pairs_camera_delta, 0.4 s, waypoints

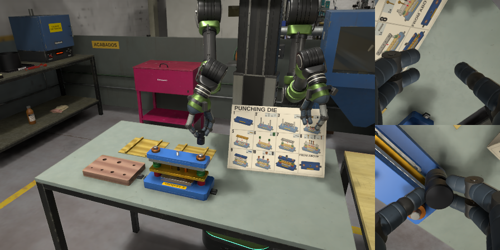R 50 28 1055, 6 90 42, 86 -26 43, 20, tips 0 -19 144, 12 17 146, -12 18 146. L 462 -6 1030, 2 92 40, 25 38 -89, 37, tips 0 27 146, 12 -27 147, -12 -27 147. Base. Camera 1540, -2 -92 -40

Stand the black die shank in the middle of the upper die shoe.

R: position x=-87 y=-18 z=-60 rotation rx=-0.1 ry=-3.8 rz=-1.2 grip=-15 thumb thumb_x=+0 thumb_y=+28 thumb_z=-14 index index_x=+0 index_y=-23 index_z=-10 middle middle_x=+0 middle_y=-24 middle_z=-10 | L: position x=+0 y=+0 z=+0 rotation rx=+0.0 ry=+0.0 rz=-0.1 grip=-1 thumb thumb_x=+0 thumb_y=+1 thumb_z=+0 index index_x=+0 index_y=+0 index_z=+0 middle middle_x=+0 middle_y=-1 middle_z=+0 | base forward=+0 left=+0 turn_left=+0.0
